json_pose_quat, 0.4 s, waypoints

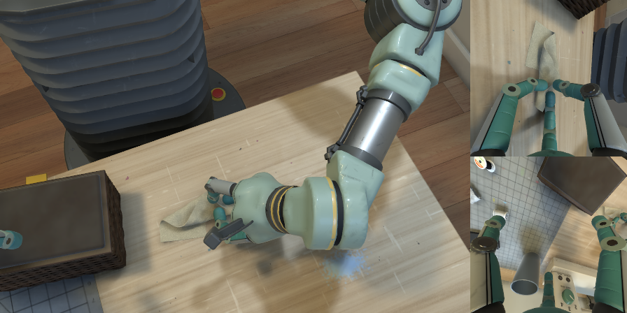R 593 -145 229, 0 0 -100, 0 100 0, 142, tips 0 -82 147, 71 41 147, -71 41 147. L 455 121 11, -44 -47 -76, -53 -55 64, 12, tips 0 16 145, 12 -4 143, -12 -4 143. Camera 705 99 691, -43 8 -90, 22 97 -2
{"right": {"position": [0.593, -0.145, 0.229], "rotation": [0.000, -0.001, 1.000, -0.001], "gripper": 0.142, "thumb": [0.000, -0.082, 0.147], "index": [0.071, 0.041, 0.147], "middle": [-0.071, 0.041, 0.147]}, "left": {"position": [0.455, 0.121, 0.011], "rotation": [0.319, 0.873, -0.348, -0.126], "gripper": 0.012, "thumb": [0.000, 0.016, 0.145], "index": [0.012, -0.004, 0.143], "middle": [-0.012, -0.004, 0.143]}}

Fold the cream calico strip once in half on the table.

{"left": {"position": [0.455, 0.122, 0.006], "rotation": [0.318, 0.873, -0.347, -0.127], "gripper": 0.000, "thumb": [0.000, 0.007, 0.141], "index": [0.001, -0.001, 0.139], "middle": [-0.001, -0.001, 0.139]}}
